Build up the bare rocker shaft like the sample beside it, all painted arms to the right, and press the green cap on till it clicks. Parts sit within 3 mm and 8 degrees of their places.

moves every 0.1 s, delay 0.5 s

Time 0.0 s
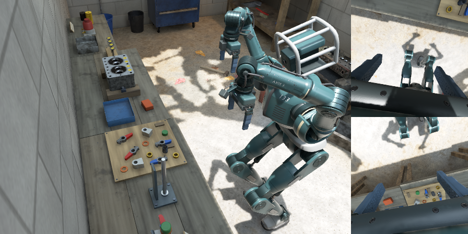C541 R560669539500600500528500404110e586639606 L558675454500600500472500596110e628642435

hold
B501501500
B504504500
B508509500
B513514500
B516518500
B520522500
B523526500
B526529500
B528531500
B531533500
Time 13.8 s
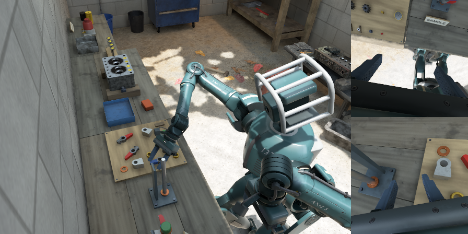C541 R473743457446571454435500576052e524686551 L553675347499600500472500596110e618656331

R463499543500508501500
R464499543500508501500e503499502
R464501542500508500500e500499500
R465503540500508500500e497501498
R474515531500507500500
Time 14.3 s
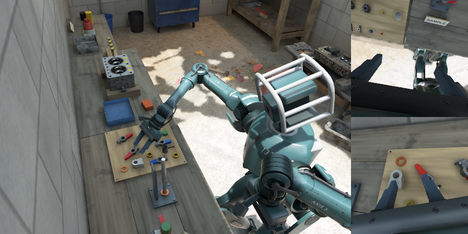C541 R454742481441571462447500585052e532692560 L553675347499600500472500596110e618656331

R483522520
R492517510501502500500
R498506503
hold
hold
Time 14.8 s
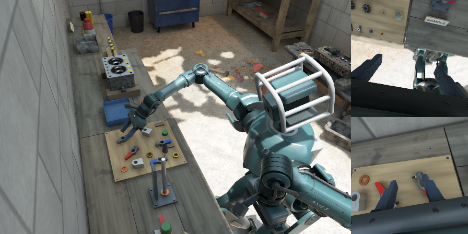C541 R434745504435571472461501592052e532694561 L553675347499600500472500596110e618656331

R500506500500501500493
R500512501
R500514501500501500500
R500513501e499507500
R500508500500501500500e499507500
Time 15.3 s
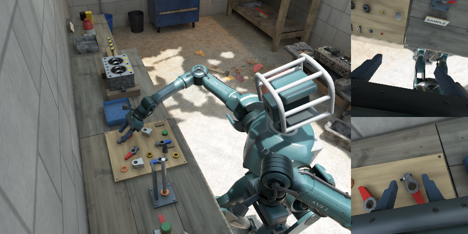C541 R432749507435571473462500593052e531695560 L553675347499600500472500596110e618656331

hold
hold
R501500500500500500474
hold
hold
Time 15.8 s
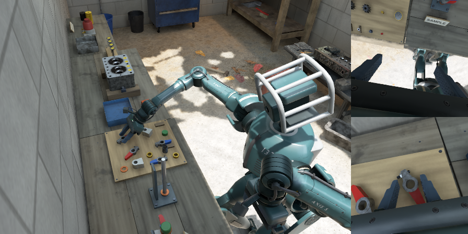C541 R432755507434571475464500593045e530697560 L553675347499600500472500596110e618656331

hold
hold
hold
R500497500
R500485500
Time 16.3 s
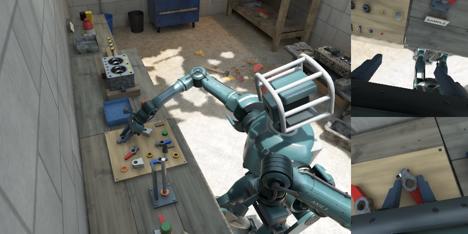C541 R432755507434571475464500593031e530698560 L553675347499600500472500596110e618656331

R501471497500499501500
R509462489500495500500
R517460479500490500500
R523464472500486500500
R526470468500483500500
R528472466500482500500e503493501
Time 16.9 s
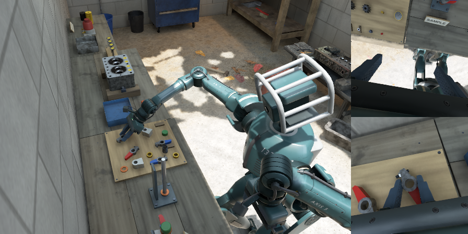C541 R432749507434571475464500593031e531696561 L553675347500600500472500596110e618656331

R528472465499483500500e501491499
R528473465499483500500
R528473466500483500500
R528472466500483500500
R528472465500482500500
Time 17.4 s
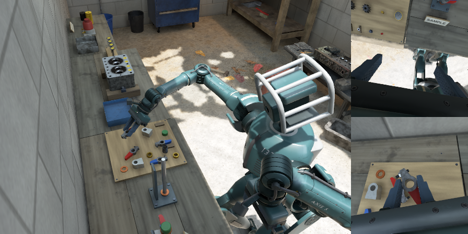C541 R445731492443571459441500581031e534693563 L553675347500600500472500596110e618656331

R528473466500482500500
R529474466500483500500
R529475465500483500500e491485487
R530477464500483500500
R531480463500483500500
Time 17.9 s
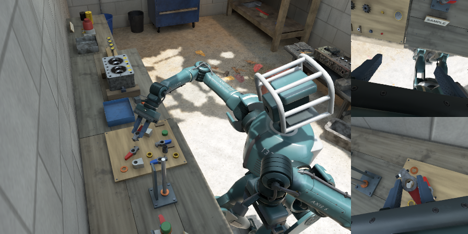C541 R460716473459571442418500558031e532689560 L553675347500600500472500596110e618656331

R531483463499482499500
R531486462499482499500
R531489463500483500500
R528491467500486501500e489489479
R522493475500489500500e492491483
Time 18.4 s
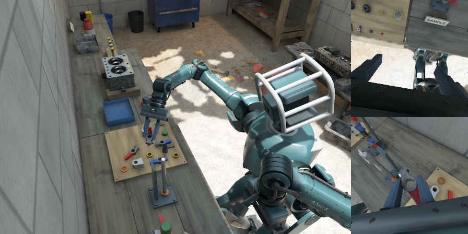C541 R476703453480571433404500529031e527682552 L553675347500600500472500596110e618656331

R512496487499494500500e496496491
R503499496499498500500
hold
hold
R495500489500501500500
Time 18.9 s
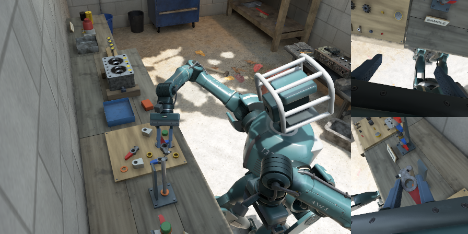C541 R490698436498571430400500502031e521678543 L553675347500600500472500596110e618656331

R490502480500502500500
R490504480
R493505487500501500500
R496507494
R499509498 L500500500
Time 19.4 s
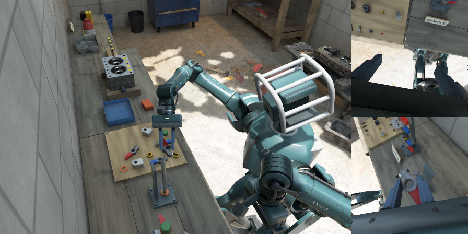C541 R491697432501570429400500499031e519676539 L553675347499600500472500596110e618656331

R500511500
R500515500
R500526500
R500538500
R500548500e497515504
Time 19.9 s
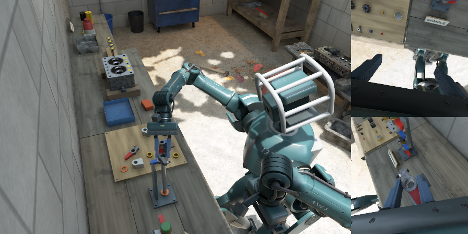C541 R488701426500571429400500500031e516676534 L553675347499600500472500596110e618656331

R500552500e496517503
R500553500e495518501
R500553500
R500552500
R501549500
